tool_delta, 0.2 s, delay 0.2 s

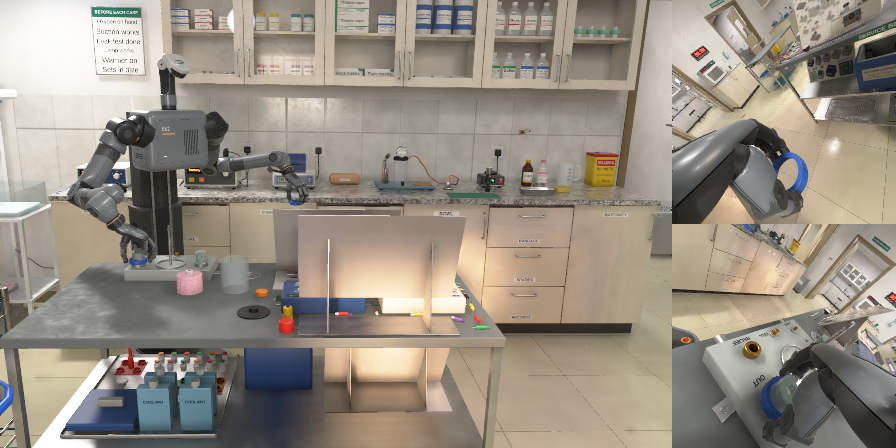R -678 588 1859, 0 100 -1, 94 0 34, 63, tips 17 7 124, 27 86 125, 6 87 125, -13 40 66. L -187 542 2669, 0 100 1, -83 -1 56, 50, tips 17 -13 123, 27 -80 125, 6 -79 124, -14 -43 56. Base. Camera 656, 0 24 97, 100 -2 0

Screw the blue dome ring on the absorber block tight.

R499501499499500406488t500507500i500493500m500493500r500500500 L500499500500500500485t501483498i501508499m499509498r500500500 B500500500
